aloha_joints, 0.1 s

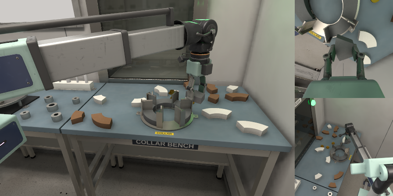R joints -40 93 160 160 0 -93 -91, 646 502 888, 0 0 -100, 76 66 0, 45. Torso joints 585. Base. Camera 563 -109 1174, -15 88 -45, 99 15 -4
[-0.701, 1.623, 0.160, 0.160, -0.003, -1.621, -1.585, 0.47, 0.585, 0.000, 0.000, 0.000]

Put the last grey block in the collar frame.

[-0.728, 1.627, 0.131, 0.130, -0.001, -1.624, -2.186, 0.34, 0.585, 0.000, 0.000, 0.000]
